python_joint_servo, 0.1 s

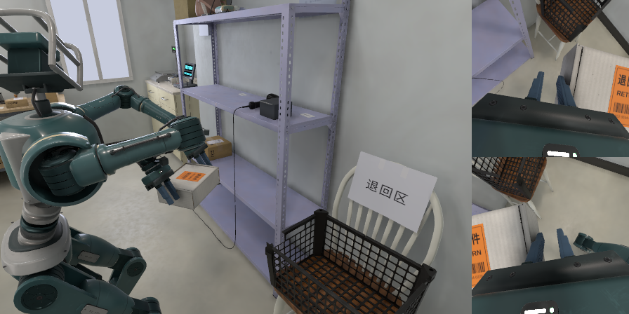R joints 100 10 -112 122 -100 100 165, 339 -90 863, 31 -45 -84, -81 -59 2, 26. L joints 103 32 -120 93 -82 33 3, 557 74 866, 33 -44 -84, -80 -59 0, 26. Torso joints 333. Base. Camera 88 -980 1406, 46 79 -40, 86 -51 -3
right.servo_j([1.744, 0.166, -1.960, 2.129, -1.740, 1.741, 2.886])
right.gripper.move(0.026)
left.servo_j([1.793, 0.565, -2.103, 1.620, -1.424, 0.583, 0.056])
left.gripper.move(0.026)
torso.move(0.333)
base.move(0.000, 0.000, 0.000)

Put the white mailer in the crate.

right.servo_j([1.747, 0.164, -1.954, 2.114, -1.745, 1.738, 2.877])
right.gripper.move(0.030)
left.servo_j([1.795, 0.560, -2.105, 1.635, -1.429, 0.578, 0.071])
left.gripper.move(0.030)
base.move(0.013, -0.016, 0.002)
